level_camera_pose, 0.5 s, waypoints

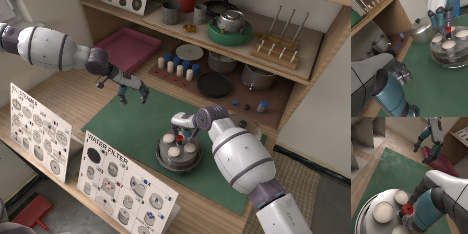R 47 763 514, -1 100 0, -68 -1 73, 13, tips 21 34 153, 23 79 154, 9 56 86. L -175 739 703, 0 100 1, -98 0 -21, 63, tips 21 -16 153, 34 -100 155, 9 -100 155. Base. Camera 926, 3 77 63, 100 -3 0
R512691378499600500432499573013t500500500i500500500m500500500 L456685426500600501402500479063t500500500i500500500m500500500 B500500500

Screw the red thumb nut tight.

R512691378500600500432500573010t482504500i519497500m500500499 L456685426500600501402500479064m500501500
